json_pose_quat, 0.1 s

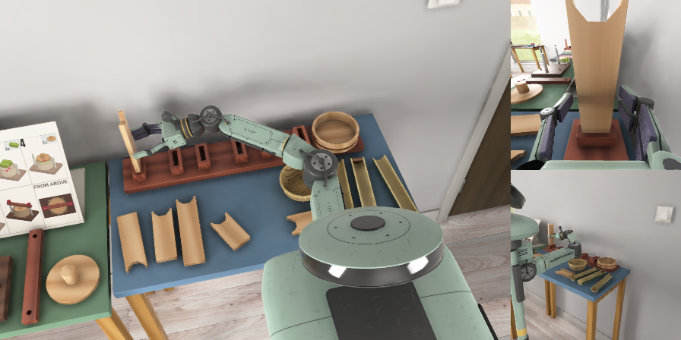R 820 457 153, 0 98 -21, 100 0 0, 75. Base. Camera -281 249 1341, 61 -8 -79, -19 -98 -5
{"arm": {"position": [0.820, 0.457, 0.153], "rotation": [0.446, -0.550, -0.550, -0.444], "gripper": 0.075}, "base": [0.000, 0.000, 0.000]}

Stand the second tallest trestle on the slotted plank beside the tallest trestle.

{}
